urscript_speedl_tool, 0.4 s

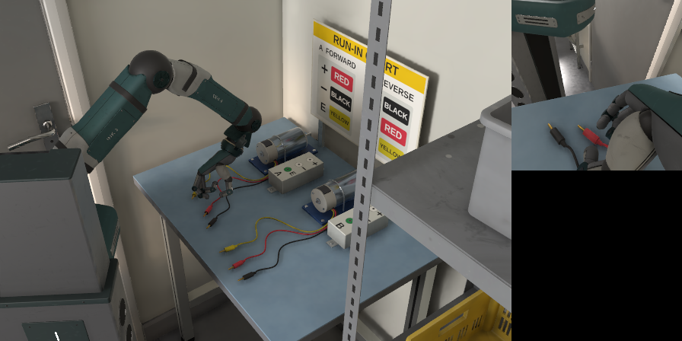R -148 1039 1251, 8 81 -59, -98 16 8, 16, tips 16 24 106, 17 67 107, 6 44 74. Base. Camera 1074, -2 60 80, 100 3 0

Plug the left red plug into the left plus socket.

speedl(in_tool([0.004, 0.045, 0.041, -0.17, 0.18, -0.22]), a=5)
rq_move(215)
set_thumb([0.000, 0.000, 0.003])
set_index([-0.002, 0.011, 0.005])
set_middle([0.000, 0.000, 0.002])
set_base([0.000, 0.000, 0.000])
